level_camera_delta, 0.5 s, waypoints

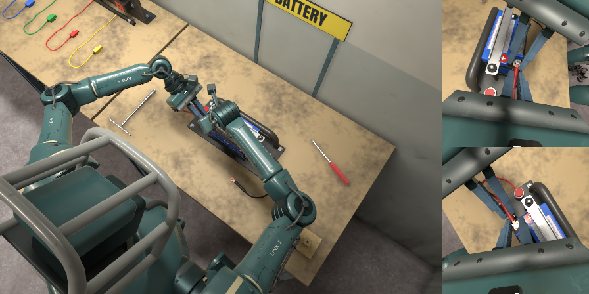R -63 969 502, -24 90 38, 84 -1 54, 16. L -94 975 523, 56 71 -43, -61 0 -79, 9. Base. Camera 1861, -3 92 39, 100 4 0

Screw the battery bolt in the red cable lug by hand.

R500499499499395500493 L500500499500500500492 B500500500
